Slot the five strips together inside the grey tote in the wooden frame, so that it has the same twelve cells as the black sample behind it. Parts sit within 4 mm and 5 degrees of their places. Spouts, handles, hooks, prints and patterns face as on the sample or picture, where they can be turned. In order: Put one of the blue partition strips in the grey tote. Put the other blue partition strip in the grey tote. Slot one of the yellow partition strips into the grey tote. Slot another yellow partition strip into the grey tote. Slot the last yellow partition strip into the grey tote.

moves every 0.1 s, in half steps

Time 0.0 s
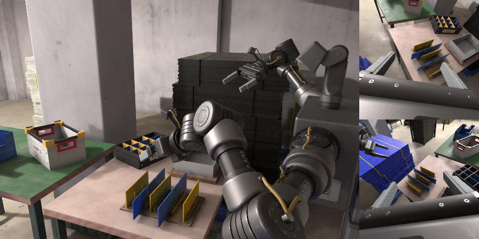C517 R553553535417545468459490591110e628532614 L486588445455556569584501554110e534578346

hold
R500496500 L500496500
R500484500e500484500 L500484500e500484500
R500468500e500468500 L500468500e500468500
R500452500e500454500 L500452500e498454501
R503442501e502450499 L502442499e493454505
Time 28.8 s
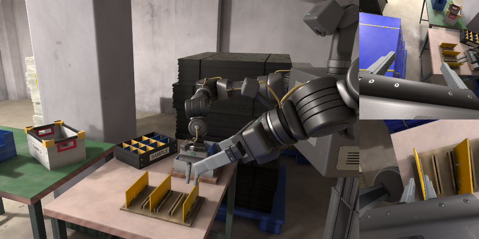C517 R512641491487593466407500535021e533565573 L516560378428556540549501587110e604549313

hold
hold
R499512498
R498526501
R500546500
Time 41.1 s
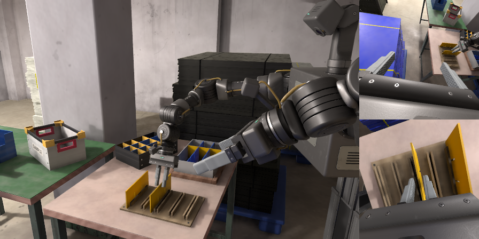C517 R481653505485592464408500539021e532565571 L516560378428556540549501587110e605549313

R501536502
R500524500
hold
hold
hold
R500500500500500500479
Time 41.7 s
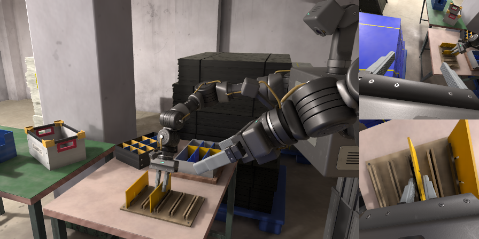C517 R481657505485592464408500539021e532569570 L516560378428556540549501587110e605549313

hold
hold
hold
hold
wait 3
R500482500
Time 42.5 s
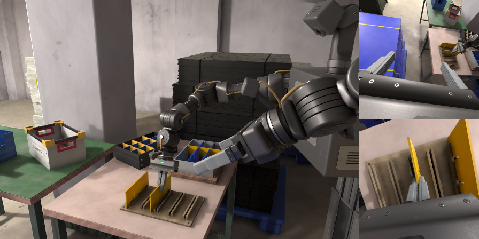C517 R481657505485592464408500539003e532569570 L516560378428556540549501587110e605549313

R500460500
R500426500
R502402504500502500500
R504386509500508500500e505426526
R510392519499518498500e510430535
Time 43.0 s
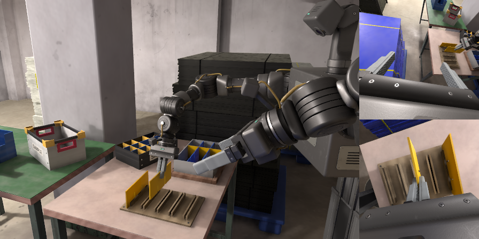C517 R481639506484592464409499540003e533558574 L516560378428556540549501587110e605549313

R522420543499528498500
R534452564499536498500
R540478579502542499500
R542486584502544499500
R544492583502544499500
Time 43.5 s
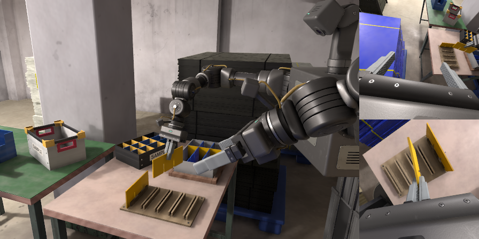C517 R489627520475592471425500566003e541551589 L516560378428556540549501587110e605549313

R544494583501542497500
R543496582501542497500
R544500583501542497500
R545500585502544499500
R545502585502544499500
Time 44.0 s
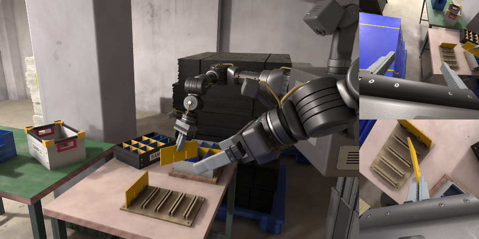C517 R500626540467593482452500588003e553551604 L516560378428556540549501587110e605549313

R547500584502544499500e553490547
R547500584499544498500
R546500583499542498500
R547502584501542497500
R547504584501542497500
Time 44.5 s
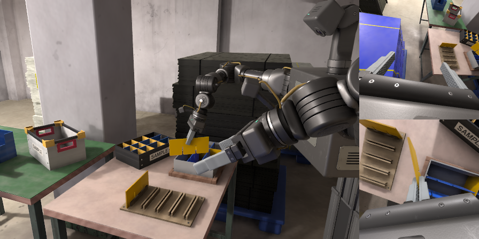C517 R511627560464593495487500599003e566550615 L516560378428556540549501587110e604549313

R545504585501544497500
R544508583499544498500
R546510583502544499500
R544516577502540499500
R539520566502536499500
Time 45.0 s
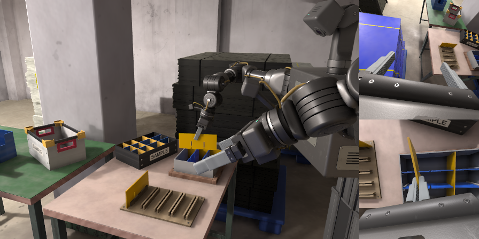C517 R522629580465593508522500597003e579551623 L516560378428556540549501587110e604549313

R525524544499526498500
R515522524499518498500
R506514508
hold
R500500500
